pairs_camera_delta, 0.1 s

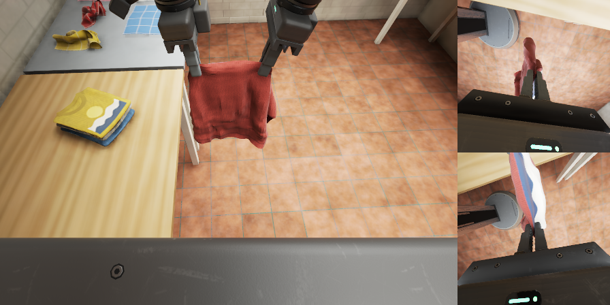R 71 -171 432, -24 48 85, 0 -87 49, 6. L -67 -171 433, 10 49 86, 1 -87 50, 6. Base. Head 0 60. Camera 638, 0 -50 -87

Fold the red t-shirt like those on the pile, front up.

R: position x=-1 y=+0 z=+1 rotation rx=+0.0 ry=+0.1 rz=+0.1 grip=-1 | L: position x=-1 y=+0 z=+0 rotation rx=+0.0 ry=+0.1 rz=+0.1 grip=-1 | base forward=+9 left=+0 turn_left=+0.1 | head pan=-0.2 tilt=-0.1
